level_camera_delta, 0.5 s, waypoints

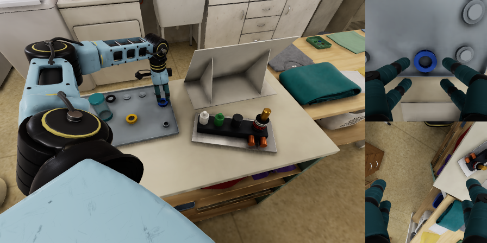R 476 108 132, 0 100 0, -69 0 72, 112, tips 19 -66 131, 19 66 131, -19 66 131, -19 -66 131. L -91 534 567, 0 100 0, -23 0 97, 45, tips 19 31 131, 19 -31 131, -19 -31 131, -19 31 131. Base. Head 46 52. Camera 596, 0 79 61, 100 0 0

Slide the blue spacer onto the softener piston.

R500500500 L500537498500500499501t500500500i500500500m500500500r500500500 B500500500 E500500
